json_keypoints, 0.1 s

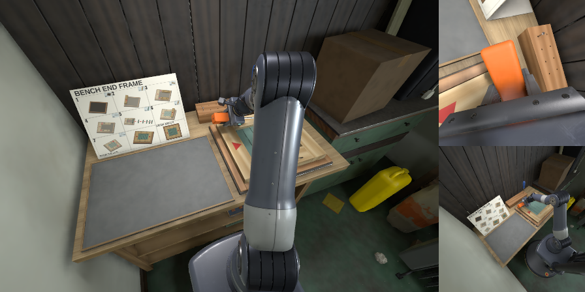R 628 -129 109, 55 25 -80, 84 -15 53, 42. Base. Head -20 49. Camera 15 126 680, 62 -23 -75, -35 -94 0
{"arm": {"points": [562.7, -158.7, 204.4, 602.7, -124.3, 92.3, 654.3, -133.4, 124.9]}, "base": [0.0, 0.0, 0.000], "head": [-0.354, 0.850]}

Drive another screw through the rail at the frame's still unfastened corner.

{"arm": {"points": [562.2, -170.8, 199.7, 606.4, -137.4, 90.1, 649.7, -145.0, 117.5]}, "base": [0.0, -0.2, 0.000], "head": [-0.352, 0.848]}
